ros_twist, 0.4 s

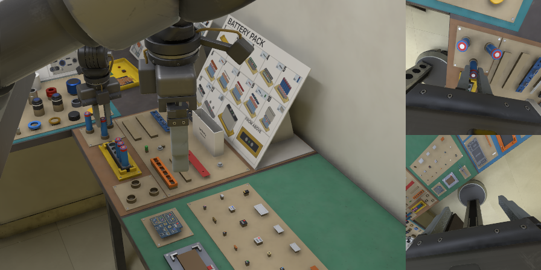R 372 -107 458, 0 0 -100, 0 -100 0, 110. L 187 602 56, 0 0 -100, 93 36 0, 17. Base. Camera 350 -723 868, 8 83 -55, 99 -10 -1

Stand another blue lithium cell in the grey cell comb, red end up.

right_twist: {linear: {x: 0.000, y: 0.000, z: 0.000}, angular: {x: 0.00, y: 0.00, z: 0.00}}
right_gripper: {position: 0.110}
left_twist: {linear: {x: 0.016, y: -0.044, z: 0.049}, angular: {x: 0.00, y: 0.00, z: 0.00}}
left_gripper: {position: 0.007}
cmd_vel: {linear: {x: 0.000, y: 0.000}, angular: {z: 0.000}}
